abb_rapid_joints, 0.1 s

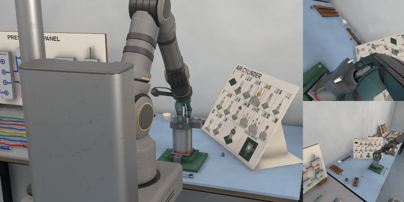R joints 13 19 11 121 -22 4 17, 508 -1 937, 0 -1 -100, 100 2 0, 60, tips 12 2 105, 18 75 106, 3 76 105. Torso joints 582. Base. Camera -842 -407 1414, 90 34 -27, 35 -94 -2
MoveAbsJ [12.8,19.1,11.2,120.8,-21.9,3.8,16.8], vmax, fine, tool0;
g_MoveTo 60.4;
Set_thumb [12.3,2.4,104.8];
Set_index [17.6,75.2,105.7];
Set_middle [3.4,75.6,105.3];
Set_torso [582.4];
Set_base [0.0,0.0,0.0];

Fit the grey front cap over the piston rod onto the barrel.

MoveAbsJ [13.0,19.1,11.6,120.8,-21.8,4.1,16.7], vmax, fine, tool0;
g_MoveTo 63.1;
Set_thumb [12.2,0.5,104.6];
Set_index [17.6,77.0,105.7];
Set_middle [3.4,77.4,105.3];
Set_base [-0.1,0.0,0.0];
